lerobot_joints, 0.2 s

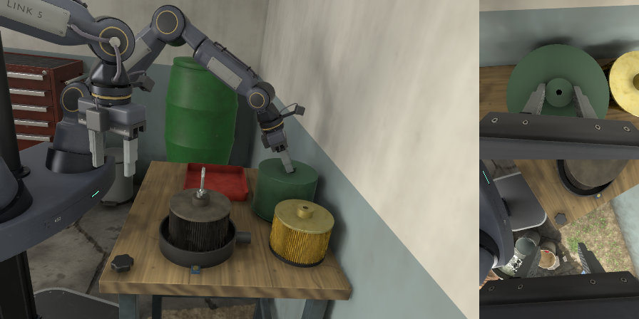R joints 10 13 41 109 -27 74 -40, 362 -126 258, 0 0 -100, 99 -13 0, 62. L joints -3 42 -11 76 -24 32 17, 674 288 159, 49 8 -87, 15 -99 0, 45. Torso joints 511. Base. Camera 691 -620 526, -17 91 -38, 97 23 12
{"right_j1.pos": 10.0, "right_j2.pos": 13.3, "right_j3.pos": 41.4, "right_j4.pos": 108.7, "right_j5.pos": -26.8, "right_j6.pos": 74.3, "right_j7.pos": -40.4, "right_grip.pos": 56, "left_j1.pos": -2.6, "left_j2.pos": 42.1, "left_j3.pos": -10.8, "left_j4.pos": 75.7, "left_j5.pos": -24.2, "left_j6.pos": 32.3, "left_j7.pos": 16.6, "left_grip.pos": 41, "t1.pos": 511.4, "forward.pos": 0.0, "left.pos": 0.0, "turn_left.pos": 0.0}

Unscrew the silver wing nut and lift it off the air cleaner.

{"right_j1.pos": 8.4, "right_j2.pos": 15.8, "right_j3.pos": 41.5, "right_j4.pos": 107.1, "right_j5.pos": -28.1, "right_j6.pos": 74.8, "right_j7.pos": -39.7, "right_grip.pos": 52, "left_j1.pos": -2.2, "left_j2.pos": 42.2, "left_j3.pos": -10.5, "left_j4.pos": 75.8, "left_j5.pos": -23.9, "left_j6.pos": 31.7, "left_j7.pos": 16.4, "left_grip.pos": 62, "t1.pos": 511.5, "forward.pos": 0.1, "left.pos": 0.0, "turn_left.pos": 0.0}
